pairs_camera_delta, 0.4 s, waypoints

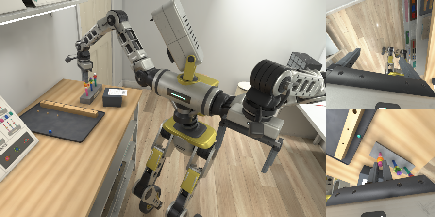R -461 -169 1346, -10 85 52, -60 -47 65, 12. L 193 116 559, -10 85 52, -81 -37 46, 110. Base. Camera 742, 10 -85 -52

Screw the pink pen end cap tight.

R: position x=+1 y=+1 z=+0 rotation rx=+4.1 ry=-36.8 rz=-22.2 grip=-4 | L: position x=+0 y=+0 z=+0 | base forward=+0 left=+0 turn_left=+0.0
